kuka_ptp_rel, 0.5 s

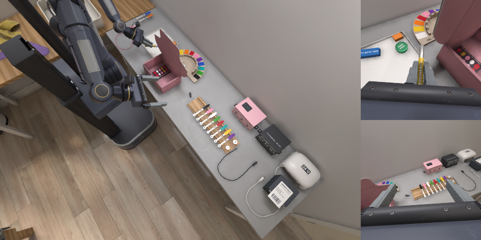R joints 99 -28 -16 127 67 77 67, 155 -490 429, 81 -37 -45, -43 -90 -3, 110. L joints 15 61 25 126 -1 -37 121, 447 -3 94, 54 -55 -63, -71 -71 1, 12. Torso joints 569. Base. Camera -30 -807 1063, 24 25 -94, 73 -68 0

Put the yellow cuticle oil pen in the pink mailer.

R: PTP_REL {A1 -0.03, A2 0.05, A3 0.03, A4 0.16, A5 0.07, A6 -0.13, A7 -0.20}
L: PTP_REL {A1 -26.01, A2 3.43, A3 5.84, A4 -1.99, A5 38.56, A6 -21.08, A7 5.70}
L: GRIP(9.0)
SET_torso({t1 1.0})
